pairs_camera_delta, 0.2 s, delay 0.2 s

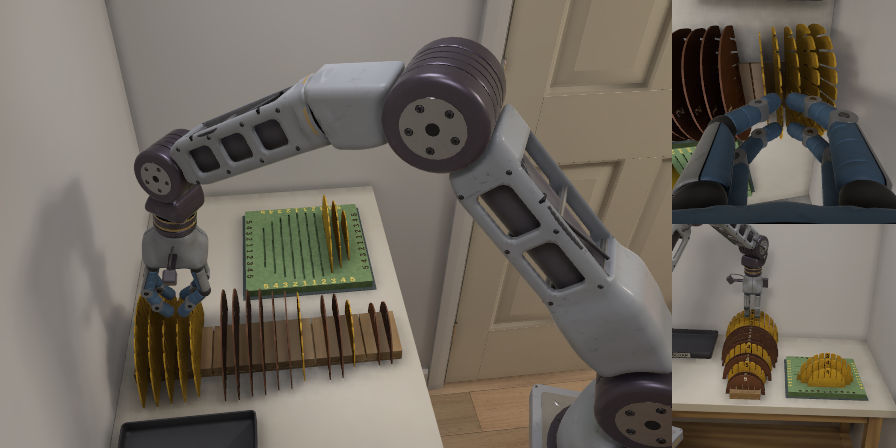R -247 118 985, -14 78 62, -98 -3 -18, 4, tips 18 -10 146, 18 10 146, -18 11 146, -18 -10 147. Base. Camera 854, 0 -77 -64

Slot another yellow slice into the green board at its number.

position x=+0 y=+14 z=+11 rotation rx=+0.0 ry=+0.3 rz=+0.3 grip=-1 thumb thumb_x=+0 thumb_y=+1 thumb_z=+0 index index_x=+0 index_y=-1 index_z=+0 middle middle_x=+0 middle_y=+0 middle_z=+0 ring ring_x=+0 ring_y=+1 ring_z=+0 | base forward=+0 left=+0 turn_left=+0.0
